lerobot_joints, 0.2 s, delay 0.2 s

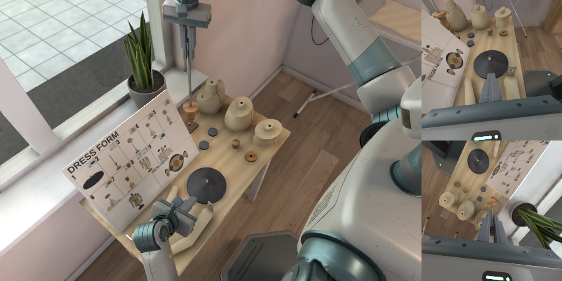R joints 114 26 -103 76 -69 93 -66, 690 -167 386, 0 -1 -100, 91 42 0, 9. L joints 8 28 -14 126 -111 86 -40, 452 104 67, 12 -74 -67, -99 -16 0, 0. Torso joints 685. Base. Camera 194 383 948, 34 -48 -81, -79 -62 4
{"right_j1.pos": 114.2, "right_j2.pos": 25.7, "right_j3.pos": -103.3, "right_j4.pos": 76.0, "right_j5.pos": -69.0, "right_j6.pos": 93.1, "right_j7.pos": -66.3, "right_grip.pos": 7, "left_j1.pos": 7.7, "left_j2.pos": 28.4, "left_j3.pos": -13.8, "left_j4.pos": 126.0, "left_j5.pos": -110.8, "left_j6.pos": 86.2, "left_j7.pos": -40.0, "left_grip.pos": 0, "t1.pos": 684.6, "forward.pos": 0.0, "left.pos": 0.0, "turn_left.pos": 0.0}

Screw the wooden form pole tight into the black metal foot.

{"right_j1.pos": 116.8, "right_j2.pos": 28.9, "right_j3.pos": -95.8, "right_j4.pos": 90.0, "right_j5.pos": -67.1, "right_j6.pos": 97.0, "right_j7.pos": -90.1, "right_grip.pos": 0, "left_j1.pos": 7.4, "left_j2.pos": 28.9, "left_j3.pos": -13.4, "left_j4.pos": 126.1, "left_j5.pos": -110.3, "left_j6.pos": 86.1, "left_j7.pos": -40.2, "left_grip.pos": 0, "t1.pos": 684.7, "forward.pos": 0.0, "left.pos": 0.1, "turn_left.pos": 0.0}
